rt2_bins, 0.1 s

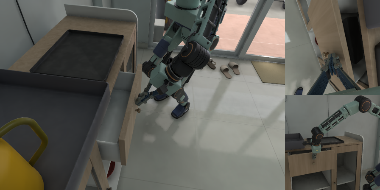R 598 322 736, 40 -40 -83, 58 -58 56, 0. Camera 894 693 1258, -45 -54 -72, -80 60 4

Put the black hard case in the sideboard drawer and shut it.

0 138 118 128 128 128 128 255
